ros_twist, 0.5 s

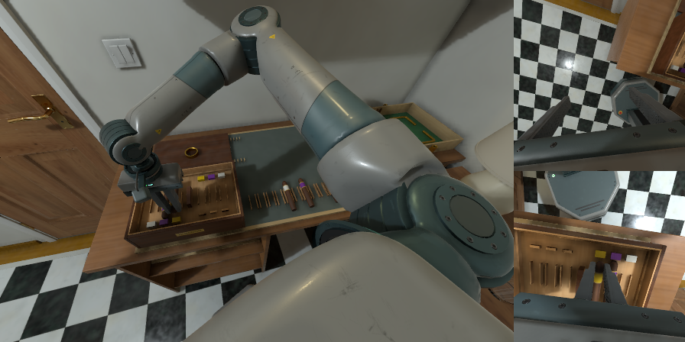R 481 -5 930, 0 0 -100, 42 91 0, 18. L 483 376 1102, 0 0 -100, 0 -100 0, 128. Base. Head -37 50. Camera 117 -44 1430, 51 -38 -77, -60 -80 0

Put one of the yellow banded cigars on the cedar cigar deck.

right_twist: {linear: {x: 0.000, y: -0.002, z: -0.035}, angular: {x: 0.00, y: 0.00, z: 0.00}}
right_gripper: {position: 0.016}
left_twist: {linear: {x: 0.000, y: 0.000, z: 0.000}, angular: {x: 0.00, y: 0.00, z: 0.00}}
left_gripper: {position: 0.128}
cmd_vel: {linear: {x: 0.000, y: 0.000}, angular: {z: 0.000}}
head: {pan: 0.00, tilt: 0.00}
